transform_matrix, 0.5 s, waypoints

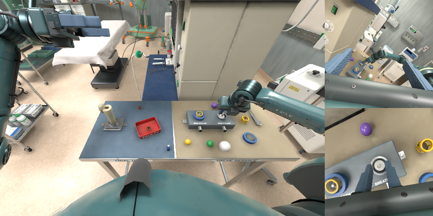R 470 -375 82, 36 -14 -92, -33 -94 1, 27. L 501 90 448, 6 -100 -7, -92 -9 39, 110. Base. Head -9 46. Camera 109 -12 536, 69 -10 -72, -15 -99 0
right matrix: 0.871 -0.333 0.362 0.470 -0.302 -0.943 -0.140 -0.375 0.388 0.013 -0.922 0.082; gripper: 0.027
left matrix: 0.398 -0.915 0.062 0.501 -0.039 -0.085 -0.996 0.090 0.917 0.394 -0.070 0.448; gripper: 0.110
base: 0.000 0.000 0.000
head: -0.149 0.803

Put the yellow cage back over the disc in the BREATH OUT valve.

right matrix: 0.816 -0.501 0.288 0.445 -0.466 -0.865 -0.184 -0.460 0.342 0.016 -0.940 0.102; gripper: 0.056
